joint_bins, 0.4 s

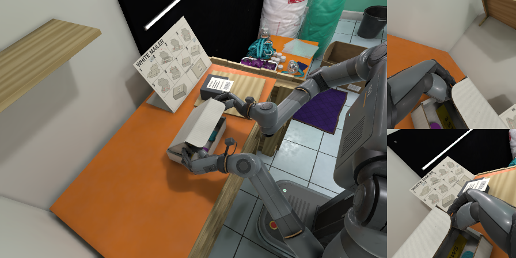R joints 26 33 -62 114 -35 -82 167, 573 -31 1001, 83 49 -28, 49 -87 -8, 2, tips 17 39 124, 24 57 125, 6 58 125, -13 53 122. L joints -7 25 -27 124 -38 -56 143, 564 195 1003, 86 -43 -28, -42 -90 10, 2, tips 18 -38 123, 24 -57 126, 6 -57 126, -13 -52 121. Torso joints 666. Camera 290 452 1641, 38 -44 -81, -86 -48 -14

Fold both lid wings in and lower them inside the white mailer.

104 128 132 111 70 153 138 0 128 128 128 128 128 128 128 128 128 128 128 128 98 104 147 102 45 195 166 0 128 127 127 128 128 128 128 128 128 128 127 129 128
